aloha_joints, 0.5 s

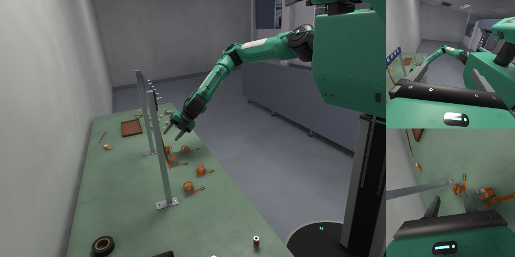R joints 43 80 -71 106 25 -58 -13, 556 -594 95, 53 -44 -72, -71 24 -67, 55. L joints 65 29 -26 115 -46 70 -26, 398 48 610, -43 -90 -11, -90 43 -1, 110. Torso joints 705. Camera 915 474 596, -38 -84 -39, -89 45 -11
[1.138, 0.505, -0.454, 2.015, -0.800, 1.228, -0.449, 1.00, 0.748, 1.391, -1.237, 1.843, 0.430, -1.008, -0.233, 0.50, 0.705]

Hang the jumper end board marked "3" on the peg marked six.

[1.137, 0.505, -0.453, 2.016, -0.799, 1.227, -0.449, 1.00, 0.745, 1.354, -1.227, 1.753, 0.510, -0.961, -0.208, 0.50, 0.705]
